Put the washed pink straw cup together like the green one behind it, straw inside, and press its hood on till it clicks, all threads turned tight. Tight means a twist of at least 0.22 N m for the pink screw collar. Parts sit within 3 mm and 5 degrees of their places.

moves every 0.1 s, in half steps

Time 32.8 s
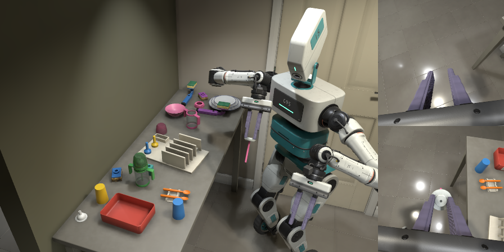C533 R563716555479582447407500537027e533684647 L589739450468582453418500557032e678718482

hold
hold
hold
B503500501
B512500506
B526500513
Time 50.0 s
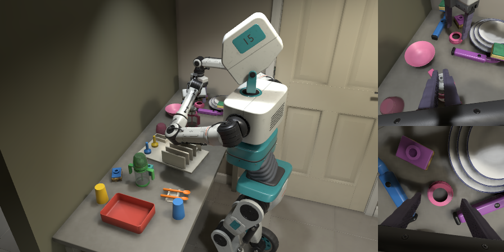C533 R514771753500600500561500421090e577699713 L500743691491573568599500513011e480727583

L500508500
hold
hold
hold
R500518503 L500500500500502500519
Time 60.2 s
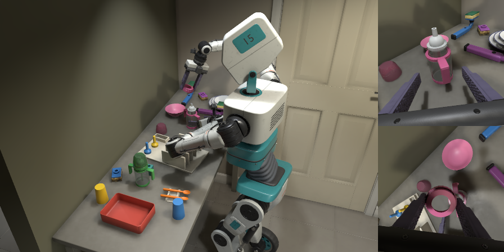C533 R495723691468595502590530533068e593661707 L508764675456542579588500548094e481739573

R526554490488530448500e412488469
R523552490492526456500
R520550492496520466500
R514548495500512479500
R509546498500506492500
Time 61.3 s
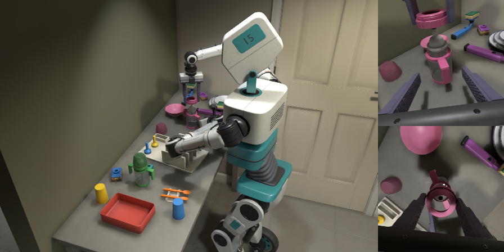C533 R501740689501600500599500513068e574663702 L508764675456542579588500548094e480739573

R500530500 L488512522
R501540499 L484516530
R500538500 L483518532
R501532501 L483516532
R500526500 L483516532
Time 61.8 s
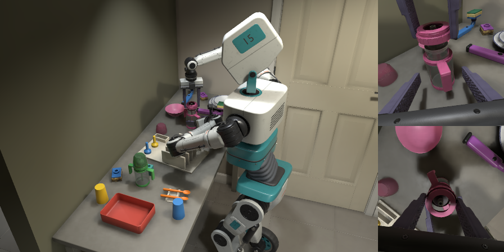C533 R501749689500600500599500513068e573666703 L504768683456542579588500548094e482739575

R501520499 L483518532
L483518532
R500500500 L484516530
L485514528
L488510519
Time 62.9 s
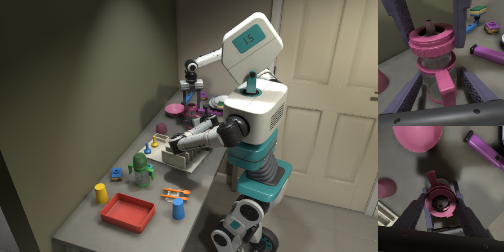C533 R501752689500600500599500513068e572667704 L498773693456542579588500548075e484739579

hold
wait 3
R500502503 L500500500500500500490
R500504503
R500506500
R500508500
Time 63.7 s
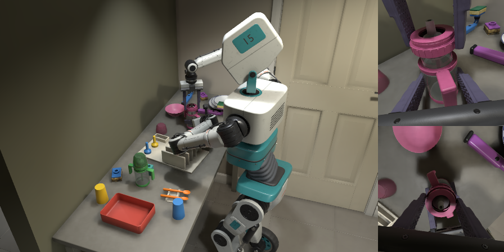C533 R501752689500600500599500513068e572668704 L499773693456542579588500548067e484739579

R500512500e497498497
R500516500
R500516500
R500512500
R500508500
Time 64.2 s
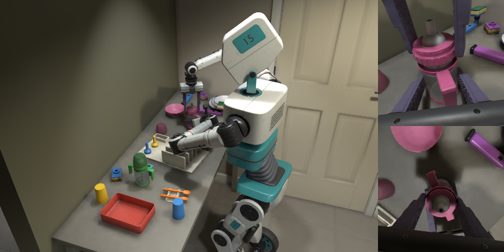C533 R501755689500600500599500513068e572668704 L499773693456542579588500548067e484739579

hold
hold
R501508501500528500500
R501508501500560500500e501508504
R501508501500584500500
R501508501500602500500
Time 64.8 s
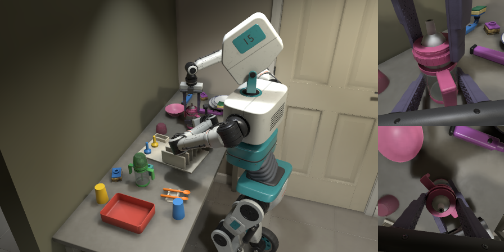C533 R501755689500600499597500474068e572669704 L499773693456542579588500548067e484739579

R503508500501610499500e499502501
R503506500501612499500
R503506500499614499500
R503506500499614499500e500502500
R504506499500612497500
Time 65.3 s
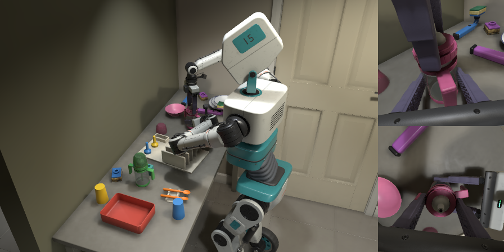C533 R501756689500600500525500403068e572668704 L499773693456542579588500548067e484739579

R504506499499612499500e500506503
R504506499499612499500
R503506497499612499500e498508504
R503506497500612497500
R503506497499612499500
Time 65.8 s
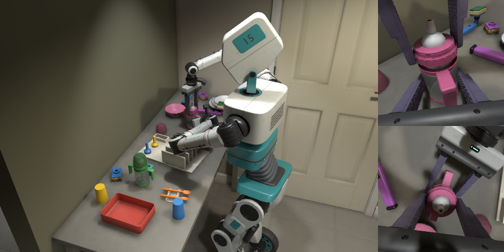C533 R501756689500600500428500431068e572668704 L499773693456542579588500548067e484739578

R503506497499612499500e499504501
R503506497499612499500
R500506497499612499500e499506501
R500504497499612499500
R500504497499612499500
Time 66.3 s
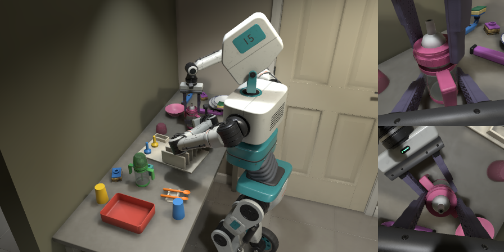C533 R501756689500600500402500519068e571668703 L499773693456542579588500548067e484739578

R500504497500612500500
R500504497500612500500e495478486
R500504497499604499500e492472480
R499504499499566499500
R499504499500524500500
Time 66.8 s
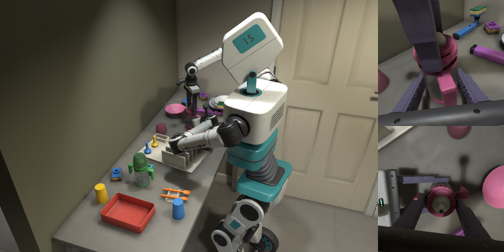C533 R501756689501600500465500594068e570663700 L499773693456542579588500548067e484739578

hold
hold
R501504499500500500512
hold
hold
hold
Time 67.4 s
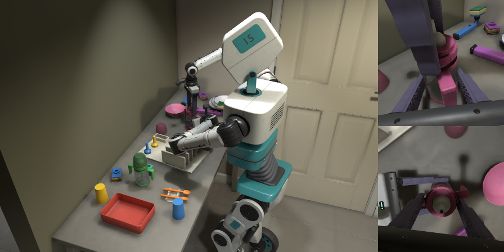C533 R501757689500600500467500594080e570663700 L499773693456542579588500548067e484739579

hold
R500496500
R500494500500500500480
hold
hold
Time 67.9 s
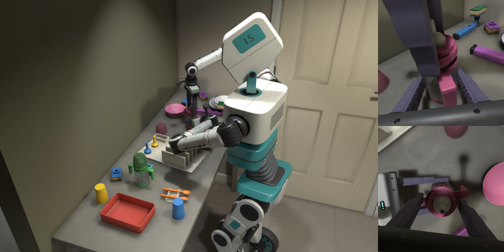C533 R501756689500600500467500594080e570663700 L498773693456542579588500548067e484739579

hold
hold
hold
R501500499497498500500
R501500499497494500500
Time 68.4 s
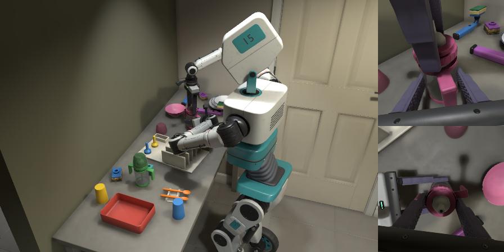C533 R501756689500600500465500594068e570663700 L499773693456543579588500548067e484739579

R501500499499490499500
R501500499500492500500
hold
R500500500
hold
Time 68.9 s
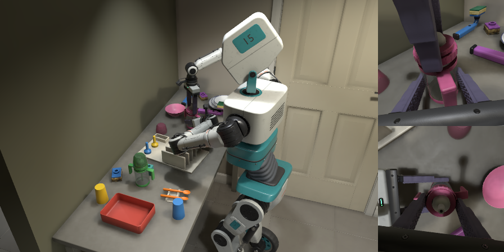C533 R501756689500600501461500592068e571663700 L499773693456542579588500548067e484739579

R500500500499500499512
hold
hold
hold
hold
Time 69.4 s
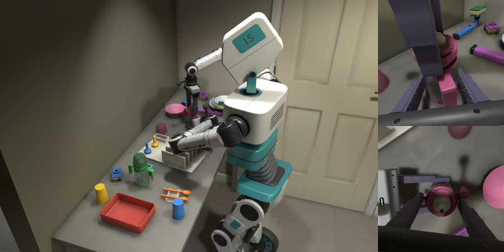C533 R501756689501600500461500592080e570663700 L498773693456542579588500548067e484739579

R500500500
R500500500500496500500
R500500500500472500500
R500500500499442501500e503508506
R500502500499416501500
R500500500500398500500e506532522
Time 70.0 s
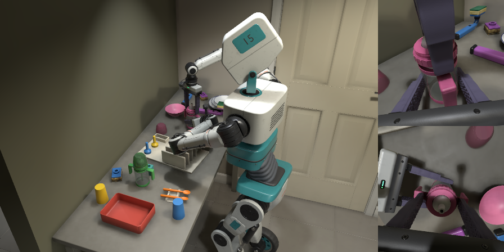C533 R501756689500600500428500570080e571665702 L498773693456542579588500548067e484739579

R500500500500392500500
R500500500500390500500
R500500500500390500500
R500500500500390500500e501516507
R500500500500390500500
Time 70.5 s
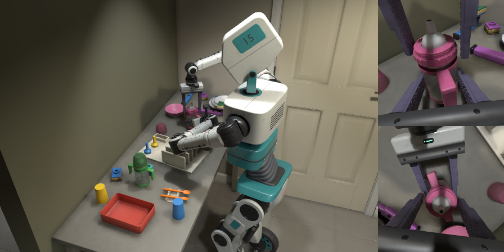C533 R501756689500600500401500483080e572673706 L498773693456542579588500548067e484739579

R500500500500388500500
R500502500500388500500e500516506
R500502500500390500500
R500500500500390500500e501510504
R500500500500390500500
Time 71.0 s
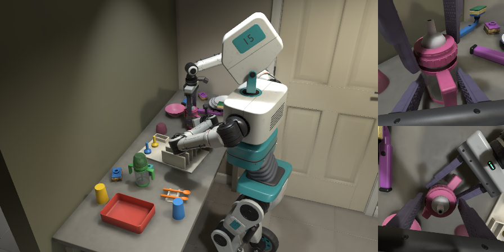C533 R501756689500600500477500403080e573677708 L499773693456542579588500548067e484739579

R500498500500390500500
R501500501500390500500e500510503
R500500500500390500500
R499500499500388500500
R500502500500388500500e500510503
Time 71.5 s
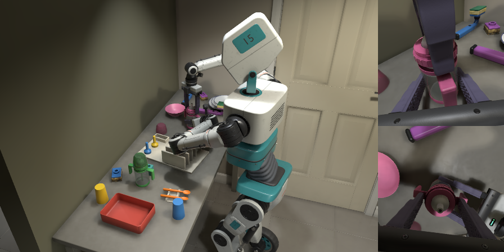C533 R501756689500600500574500433080e573681709 L499773693456542579588500548067e484739579

R500500500500390500500
R500498500500390500500
R500500500500390500500e503508503
R500502500500390500500
R500500500500388500500e501504501
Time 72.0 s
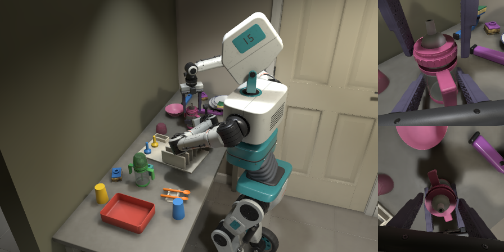C533 R501756689501600500598499521080e573684710 L499773693456542579588500548067e484739579

R500500500499388501500
R500500500499390501500
R501500501500390500500e499508501
R500500500500398500480
R500500500500436500500
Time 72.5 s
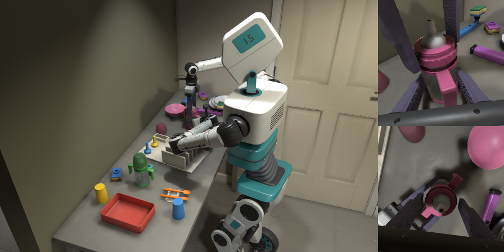C533 R501756689500600500522500598080e573686710 L498773693456542579588500548067e484739579

R500500500500478500500
R500500500
hold
hold
R500500500500504500500
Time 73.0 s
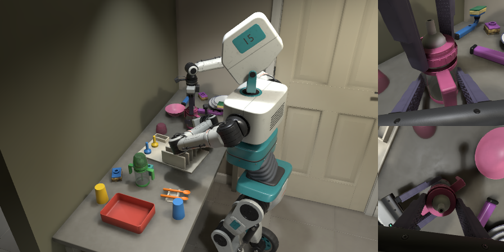C533 R501756689500600500512500599067e573686710 L499773693456542579588500548067e484739579

R500500500500528500492
R500502500500558500500e497490497
R500502500500586500500
R500502500500604500500
R500502500500612500500e501492499
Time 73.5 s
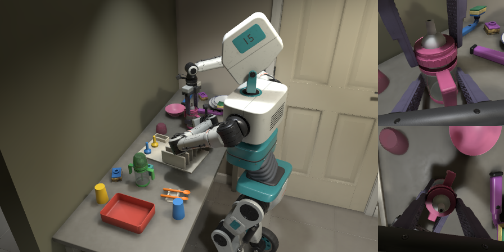C533 R501756689500600500567500574067e573685710 L499773693456542579588500548067e484739579

R500502500500614500500
R500502500501612499500e497492497
R500502500500612497500
R501502501500614500500e500488497
R501502501500614500500
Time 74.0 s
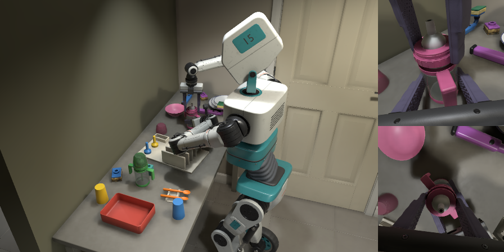C533 R501756689500600500597500475067e573682710 L499773693456542579588500548067e484739579

R501502501500614497500e499486496
R500502500500612497500
R501502499500612497500
R501502499499614499500e497486494
R503502500499614499500
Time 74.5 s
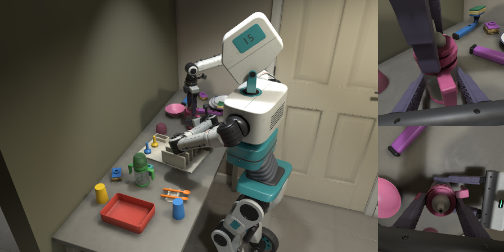C533 R501756689500600500534500406067e573679708 L499773693457542579588500548067e484739579

R501502499499612499500
R501502499499612499500e497486494
R501502499499614499500
R501502499499614499500
R501502499499612499500e497486494
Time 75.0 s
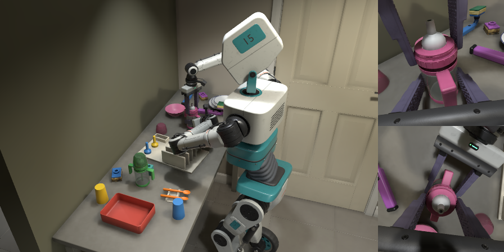C533 R501757689500600500433500426067e572676707 L499773693456542579588500548067e484739579

R501502499499612499500
R500502497500614500500e498482491
R500502497500614500500
R500502497500612500500e496482490
R501502499499612499500
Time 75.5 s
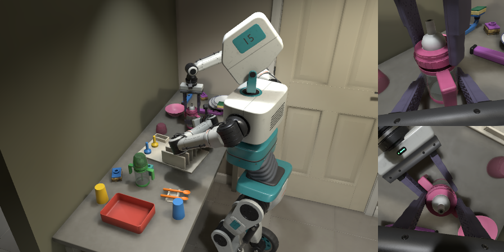C533 R501757689500600500406500534067e572671705 L499773692456542579588500548067e484739578

R500502497500606500500e496482490
R500502500500568500500
R500502503500530500500
hold
hold
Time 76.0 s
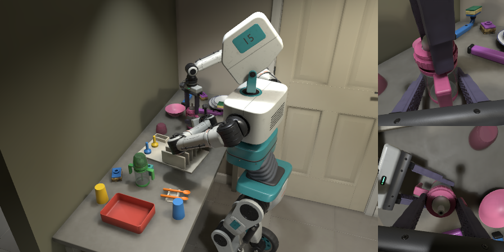C533 R501757689500600500432500573067e571668704 L499773693460543581590500545066e483738577

R500502503500510500517 L496500498501490501524
hold
L496500498500492500500
hold
hold
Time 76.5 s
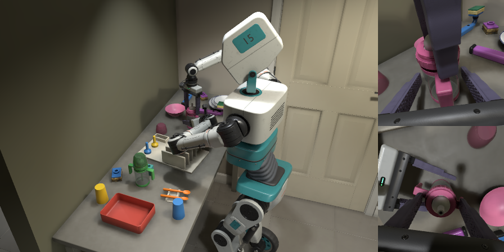C533 R501757689500600500434500575084e572668704 L498773693458543580588500547090e483738578

L501500501
R497494500 L503498497
R497472500 L514488479
R500446500 L525478459
R501434499 L531470442
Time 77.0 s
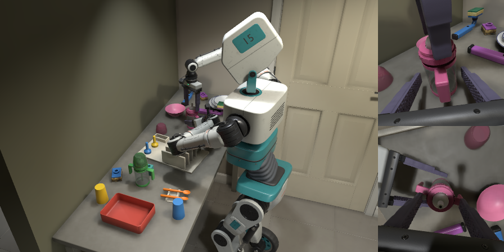C533 R501749689500600500435500576084e573666703 L502770686457543580588500548090e482739576

R501436501500498500500e510474491 L536464435
R508448512500492500500e516478494 L536458435
R513462520503484500500 L532452441496500498500
R520476528503472500500 L515450457486498494500
R524486532504460502500 L493450474478498488500
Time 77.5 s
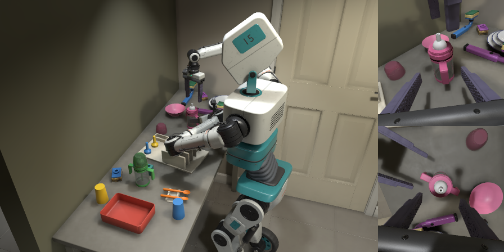C533 R504738694499600501423498564084e578662703 L509757671458549576588500548090e479737573

R527492538507444502500 L458464487470500484500
R525494539511432501500 L422478492465502483500
R524498538513422499500e535506514 L403490494467502481500
R524500538514414498500e538508514 L400498497467500481500
R525500539516410496500e536512516 L400502497467500481500
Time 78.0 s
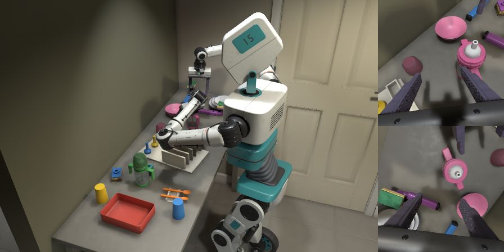C533 R511737704495599511400495497084e588665708 L486753669469577556588501547090e471724569

R525500539516410494500e539514516 L400502497467502481500
R525502537517410492500e536514513 L398506498467502481500
R525502537519410491500e538514512 L402514500468500483500
R525502539519412488500e538514512 L416528506474500486500
R525502539520412487500e536514510 L430540512483500491500
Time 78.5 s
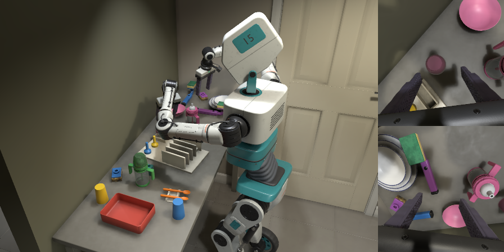C533 R519737715489597521438509422084e599669712 L460758670484593532589499546090e471713575

R525502539522412485500e538516509 L455548514492500497500
R527502538522414483500e538516506 L480546513
R527502538524414481500e537516505 L495530507
R524500538525414480500e537516505
R525500537525414477500e537518505
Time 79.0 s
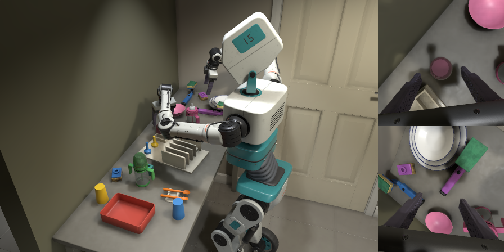C533 R526737726484594531518534407084e610673714 L456765672485594530589500546090e473715578

R527502538527416476500e538518503
R525502539528416474500e538518500
R524500538530416473500e538520500
R525500537528418472500e537522499
R525502537530420470500e538532500 L499500501
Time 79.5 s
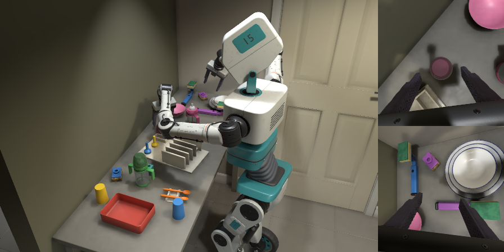C533 R533738736479589540584538461084e621679714 L456765672484594530589500546090e473715578

R525502539531420469500e537534499
R525500539531422466500e536530497
R527500538530430467500e533524494
R525502537527440470500
R525502537522450477500
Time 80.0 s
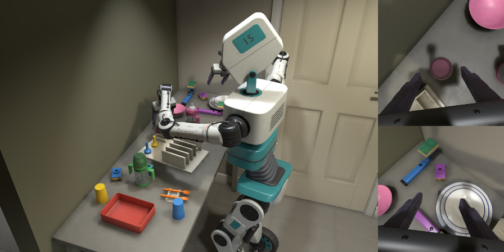C533 R540738747475584548595511530084e631687713 L456765673484594530589500546090e473715579

R527502535518462481500
R527502535512474486500
R523500531508486490500
R513500518504494496500
hold
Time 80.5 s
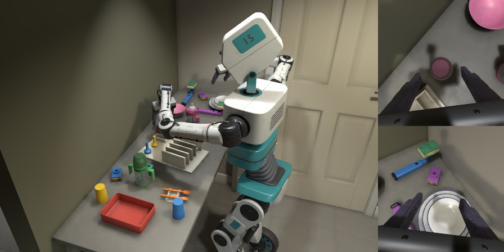C533 R545738754474582551588500547084e637693711 L456765673484594530589500546090e473715579

R500500500
hold
L500504500
L497524506
L492544512
L492550515
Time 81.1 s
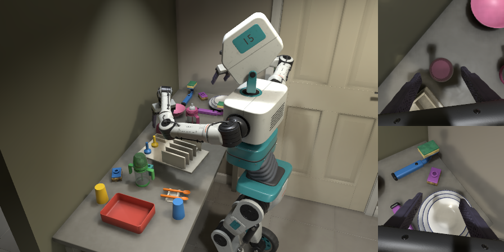C533 R545738754474582551589500546084e637693711 L455769673484594530589500546090e474717580

L494546514
L494538511
L495532510
L497518506
hold
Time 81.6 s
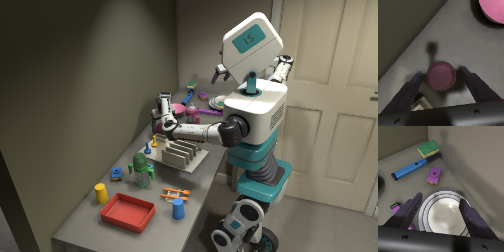C533 R545739754474582551589500546084e637693711 L453780677484594530589500546090e477721582

hold
L500500500
hold
L500500500500500500470
hold
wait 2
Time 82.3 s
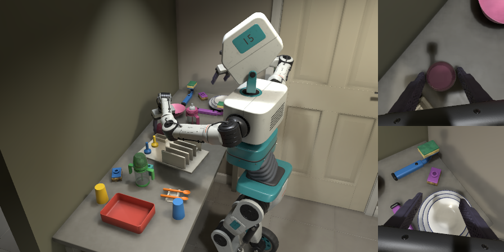C533 R545738754474582551589500546084e637693711 L454780677484594530589500546067e477721582

hold
hold
hold
hold
L500476500
L503448500
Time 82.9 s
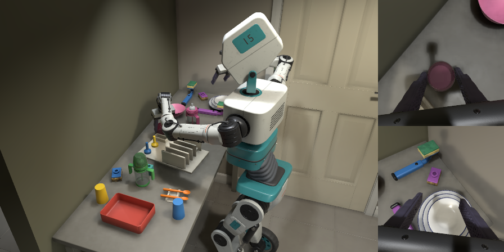C533 R545739754474582551589500546084e637693711 L454778677484594530589500546063e477720582

L521428500500506500500
L543424499499512499500
L560426497497518500500
L575432496497524500500
L582440495499528499500
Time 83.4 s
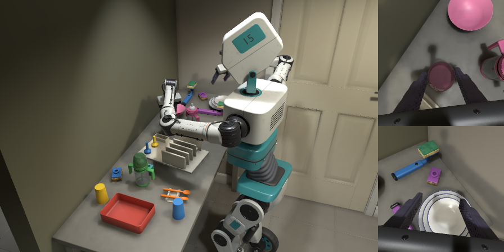C533 R545738754474582551589500546084e637693711 L466758676488594531594501534063e475712582

L585444495499528499500
L587446497500528500500
L586444500501528499500
L584446497500528497500
L578452497499528499500
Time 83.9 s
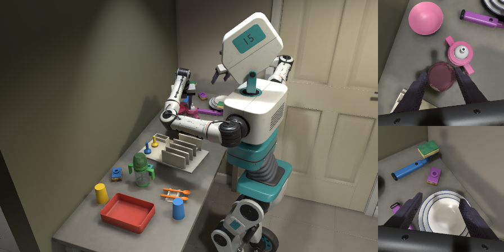C533 R545738754474582551589500546084e637693711 L490742675497594534600500507063e475707585

L561462499500522500500
L543472499501514499500
L523486498
hold
hold
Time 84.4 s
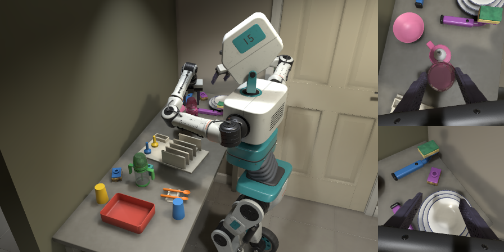C533 R545738754474582551589500546084e637693711 L500736674502594534600500496063e477704587

hold
L500500521503500500500
L502502544506500500500
L503506554506500500500
L503510554506500500500
